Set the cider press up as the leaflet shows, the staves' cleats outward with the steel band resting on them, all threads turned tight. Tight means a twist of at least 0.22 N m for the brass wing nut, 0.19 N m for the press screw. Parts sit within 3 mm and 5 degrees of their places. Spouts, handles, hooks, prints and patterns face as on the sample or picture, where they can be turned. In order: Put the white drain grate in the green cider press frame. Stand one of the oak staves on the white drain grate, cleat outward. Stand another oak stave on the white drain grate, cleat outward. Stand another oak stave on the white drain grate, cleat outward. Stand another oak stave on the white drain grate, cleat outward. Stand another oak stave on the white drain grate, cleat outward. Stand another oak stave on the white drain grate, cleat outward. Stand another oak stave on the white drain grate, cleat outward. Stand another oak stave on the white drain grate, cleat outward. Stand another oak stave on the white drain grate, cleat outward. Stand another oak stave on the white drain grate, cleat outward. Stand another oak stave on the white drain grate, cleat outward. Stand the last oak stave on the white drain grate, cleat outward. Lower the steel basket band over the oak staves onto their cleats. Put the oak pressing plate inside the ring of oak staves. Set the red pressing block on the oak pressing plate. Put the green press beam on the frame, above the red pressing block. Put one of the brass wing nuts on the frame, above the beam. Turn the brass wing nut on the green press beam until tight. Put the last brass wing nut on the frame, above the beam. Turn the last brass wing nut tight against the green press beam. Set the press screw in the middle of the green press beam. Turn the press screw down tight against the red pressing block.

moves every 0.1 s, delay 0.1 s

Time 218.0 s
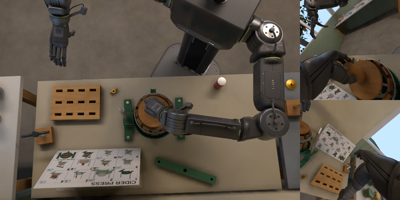C578 R422725344498599490483490402081t513469589i518610590m503611591r490611588l474606569e441714438 L504746292500600500574500432036t511481606i522434606m502431605r491466555l482467550e593703271

hold
L502499501
hold
hold
hold
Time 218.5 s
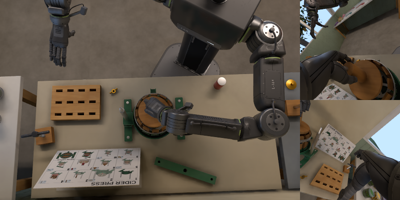C578 R422725344498599490483490402081t513469589i518610590m503611591r490611588l474606569e441714438 L504746292500600500574500432036t511481606i522434606m502431605r491466555l482467550e593703271

L503499502500500499500
L504499503500500498500
L504500503
L502504502
L502513501
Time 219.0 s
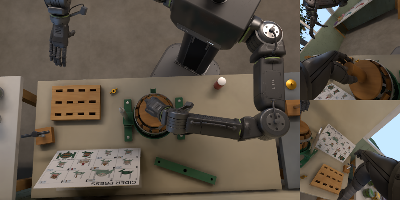C578 R422725344498599490483490402081t513469589i518610590m503611591r490611588l474606569e441714438 L505746292502600500574498432036t511481606i522434606m502431605r491466555l482467550e593702271

L501524501
L501533501e500515499
L501539500e498516499
L501542501e498516500
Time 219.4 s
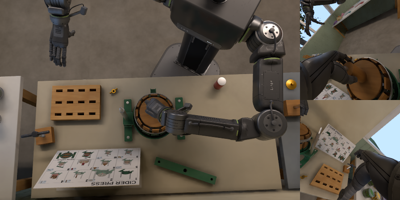C578 R422725344498599490483489402081t513469589i518610590m503611591r490611588l474606569e441713438 L505755292502600500573498432036t511481606i522434606m502431605r491466555l482467550e593707271

L502544501
L502543501
L501542500
L501539500
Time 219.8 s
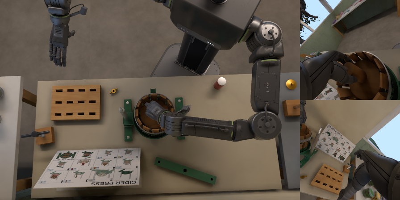C578 R422725344498599490483490402081t513469589i518610590m503611591r490611588l474606569e441714438 L505769292502600500573498432036t511481606i522434606m502431605r491466555l482467550e592713271

L502534501
L502522501
hold
L501504501
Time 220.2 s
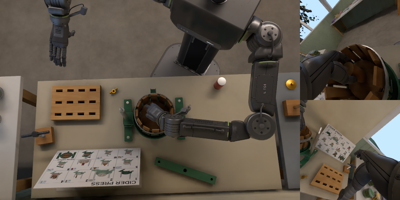C578 R422725344498599490483490402081t513469589i518610590m503611591r490611588l474606569e441714438 L505778292502600500573498432036t511481606i522434606m502431605r491466555l482467550e592718272

hold
hold
hold
L501501500
L500502500
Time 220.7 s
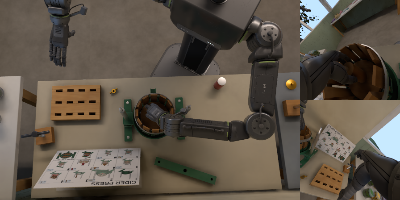C578 R422725344498599490483490402081t513469589i518610590m503611591r490611588l474606569e441714438 L505778292502600500573498432036t511481606i522434606m502431605r491466555l482467550e592719272

L500505500499500500500
L500506500
L501507500
L501507500
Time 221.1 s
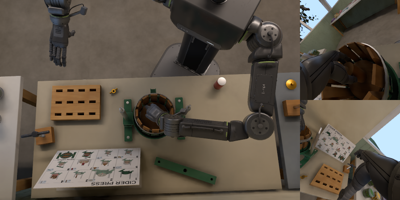C578 R421725344498599490483490402081t513469589i518610590m503611591r490611588l474606569e441714438 L505780292502600499573498432036t511481606i522434606m502431605r491466555l482467550e591719272

L501507501
L501507501e498501501
L501507501e498501501
L501506500e499499500
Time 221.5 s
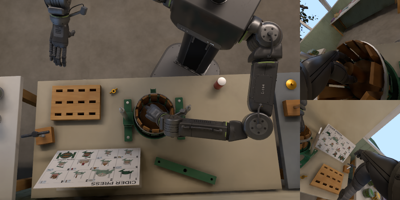C578 R421725344498599490483490402081t513469589i518610590m503611591r490611588l474606569e441713438 L505782292502600499573498432036t511481606i522434606m502431605r491466555l482467550e591720272

hold
L501500500
hold
hold
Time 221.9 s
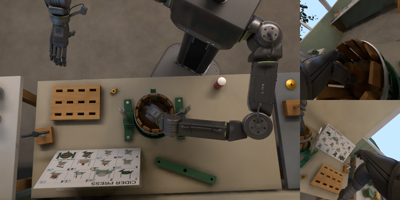C578 R422725345498599490483490402081t513469589i518610590m503611591r490611588l474606569e441714438 L505783292502600499573498432036t511481606i522434606m502431605r491466555l482467550e590720272

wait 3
Lt501480495i499508499m501511497
L502501501t500491499i499504500m500505499
Lt500501500i500499500m500499500
hold
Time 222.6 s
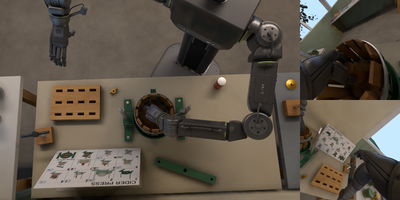C578 R422725344498599490483490402081t513469589i518610590m503611591r490611588l474606569e441714438 L505783292502600499573498432037t510482606i522434606m502430605r491466555l482467550e591720272

L501501500t500501500i500498500m500498500
Lt500502500i500498500m500498500
Lt500504499i500496500m500496500
Lt501511498i499492499m501491500
Lt502514498i498490499m502488500
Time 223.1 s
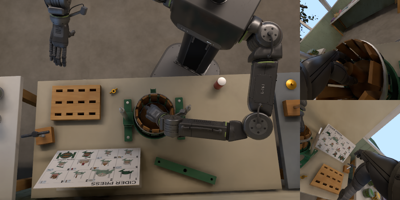C578 R422725344498599490483490402081t513469589i518610590m503611591r490611588l474606569e441714438 L505783292502600499573498432045t510485606i522430606m502427605r491466555l482467550e591720272

Lt502510499i498494500m502492500
Li499499500m502498500
Lt501501500i499503500m501503500
Lm501504500
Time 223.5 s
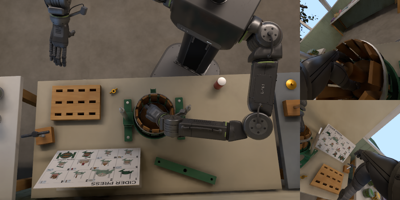C578 R422725344498599490483490402081t513469589i518610590m503611591r490611588l474606569e441714438 L505783292502600499573498432063t512497604i520424605m505418605r491466555l482467550e591720272

L501491501t500499500m500504500
L501478501m500504500
L501464500m500504500
L501453500
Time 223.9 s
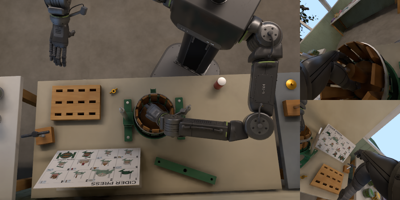C578 R422725344498599490483490402081t513469589i518610590m503611591r490611588l474606569e441714438 L505777292502600499574498432060t512496604i520425605m505423605r491466555l482467550e591717272

L501447501
L501444500m500501500e504470498
L501443501
L501443500
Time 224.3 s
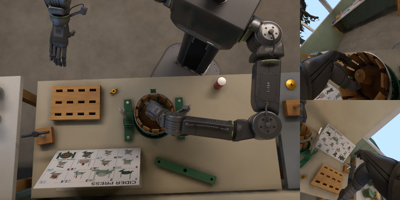C578 R422725344498599490483490402081t513469589i518610590m503611591r490611588l474606569e441713438 L505759292502600499574498432059t512496604i520425605m505425605r491466555l482467550e593709271

L501443501
L501443501e499471502
L501445501
L502447501
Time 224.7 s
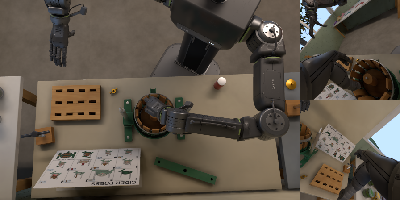C578 R422725344498599490483490402081t513469589i518610590m503611591r490611588l474606569e441714438 L505741292502600499574498432058t512496604i520425605m505425605r491466555l482467550e593700271

L502460501
L502477501
hold
hold
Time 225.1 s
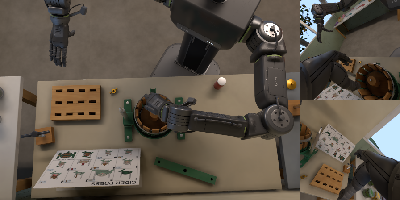C578 R422725345498599490483489402081t513469589i518610590m503611591r490611588l474606569e441714438 L505731292502600499573498432058t512496604i520425605m505425605r491466555l482467550e593695272

L501500500
hold
B500499501
B502493505
B504482511
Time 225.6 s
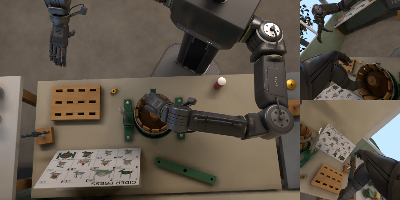C578 R421724344498599490483489402081t513469589i518610590m503611591r490611588l474606569e440714438 L505730292502600499574498433058t512496604i520425605m505425605r491466555l482467550e592695272

B507471519
B509461525
B512454530
B513448534
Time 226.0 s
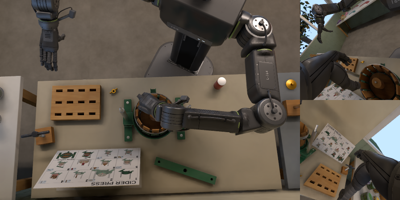C578 R409725338499599490490489401081t513469589i518610590m503611591r490611588l474606569e421713433 L496730293502600499578498438058t512496604i520425605m505425605r491466555l482467550e585695279

B514445537
B515443538
B515444537
B513447535
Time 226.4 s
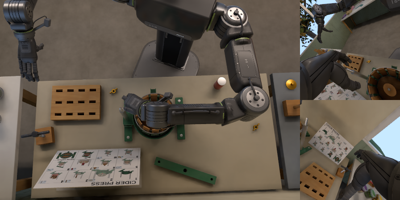C578 R391725328500599490502490401081t513469589i518610590m503611591r490611588l474606569e392713423 L483730292503600499585498447058t512496604i520425605m505425605r491466555l482467550e573695288

B512452532
B510459527
B508469521
B505479514
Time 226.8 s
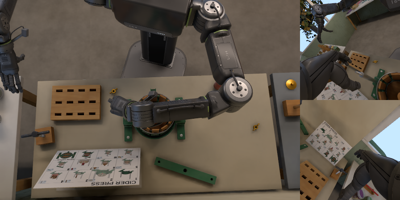C578 R378725318501599490510490401081t513469589i518610590m503611591r490611588l474606569e372714414 L472731290503600500589497455058t512496604i520425605m505425605r491466555l482467550e563695295

B503490507
hold
hold
hold
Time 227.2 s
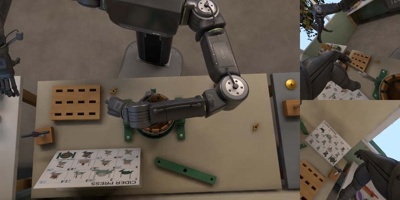C578 R377724317501599490511490401081t513469589i518610590m503611591r490611588l474606569e369714412 L472730290502600500590498456058t512496604i520425605m505425605r491466555l482467550e562695295

hold
hold
hold
hold
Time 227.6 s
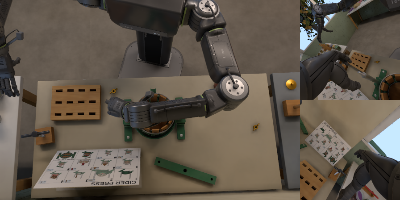C578 R377725317501599490511490401081t513469589i518610590m503611591r490611588l474606569e369714412 L472730290503600500590498456058t512496604i520425605m505425605r491466555l482467550e562695295

L502487501t500501500i500499500m500499500
L501476501t500502500m500498500
L503475502500501500500
L507483504i500499500
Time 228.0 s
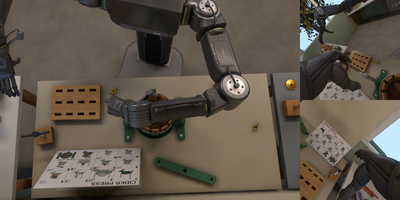C578 R377725317501599490511490401081t513469589i518610590m503611591r490611588l474606569e369714412 L472725290503600500590498456061t512497604i520424605m505424605r491466555l482467550e561693296

L516497509500504500500
L527509513500506500500
L543522520500510500500e539514508
L556531527500513500500e550519513
